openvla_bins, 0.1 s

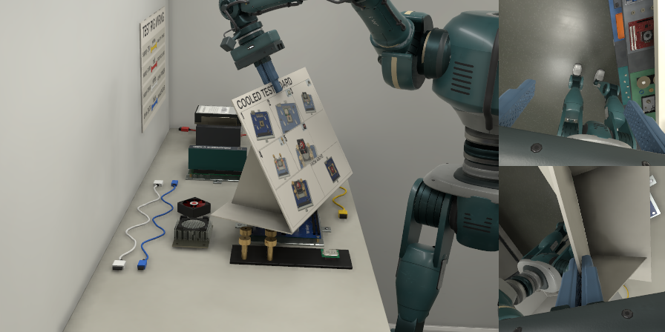R 59 -178 1586, 43 90 10, -80 32 50, 3. L 544 -61 1227, -3 95 32, -88 -18 45, 110. Base. Camera 678, 3 -94 -33

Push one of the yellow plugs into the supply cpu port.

126 134 111 128 134 130 0 128 128 128 128 128 128 255 128 128 128
